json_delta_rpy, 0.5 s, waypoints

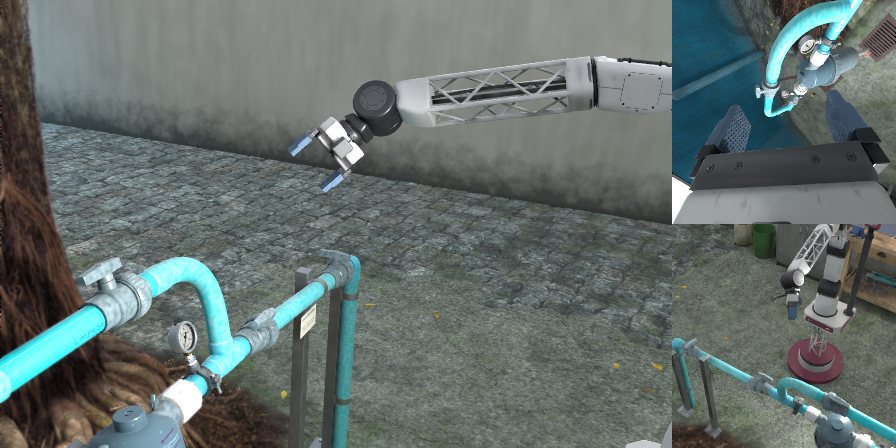R 908 183 1332, 60 46 -66, -56 -36 -75, 94. Camera 339 1530 1742, 33 -88 -34, -93 -37 6

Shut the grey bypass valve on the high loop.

{"arm": {"position": {"x": 75.0, "y": 110.1, "z": -16.2}, "rotation": {"roll": -11.5, "pitch": -11.1, "yaw": 29.3}}}
